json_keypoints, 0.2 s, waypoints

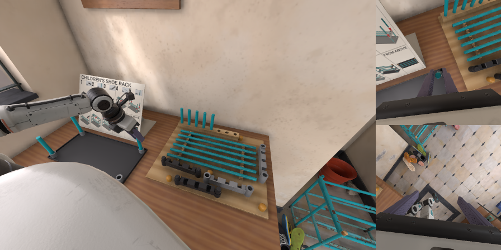R 300 -420 266, 0 0 -100, -57 -82 0, 128. L 356 533 99, 35 6 -94, 16 -99 0, 27. Base. Head 40 40. Camera 135 55 573, 59 49 -64, 64 -77 0
{"right": {"points": [300.1, -420.2, 386.2, 342.6, -359.1, 266.5, 258.1, -480.6, 266.0]}, "left": {"points": [314.1, 526.5, 211.6, 359.7, 510.0, 99.4, 352.4, 556.5, 99.4]}, "base": [0.0, 0.0, 0.000], "head": [0.699, 0.696]}

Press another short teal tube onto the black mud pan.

{"right": {"points": [300.1, -420.2, 386.1, 342.6, -359.1, 266.3, 258.1, -480.6, 265.8]}, "left": {"points": [314.6, 526.3, 237.3, 360.5, 509.7, 125.2, 353.1, 556.2, 125.2]}, "head": [0.696, 0.696]}
